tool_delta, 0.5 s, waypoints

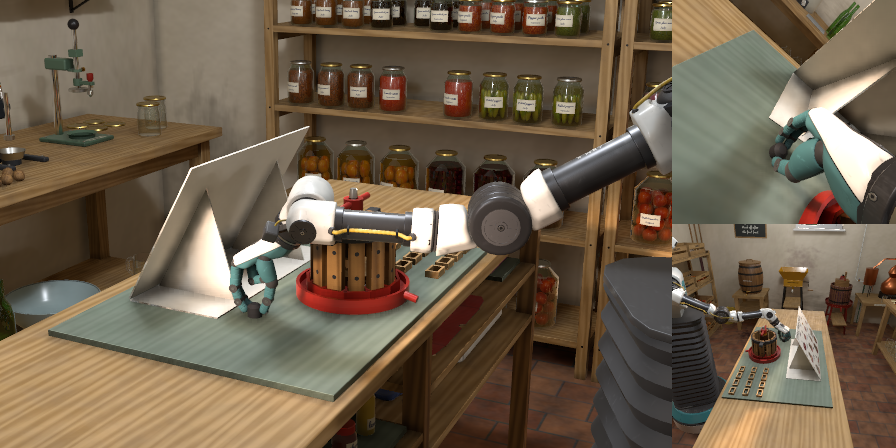R -140 605 1508, 0 100 0, -90 1 44, 19, tips 15 29 124, 24 63 125, 6 62 125, -9 40 60, -21 40 54. Base. Camera 639, 0 29 96, 100 0 0

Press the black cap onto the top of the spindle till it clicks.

R488494454500500493485t501514496i499492498m500493497r499501497l500502497 B500500500
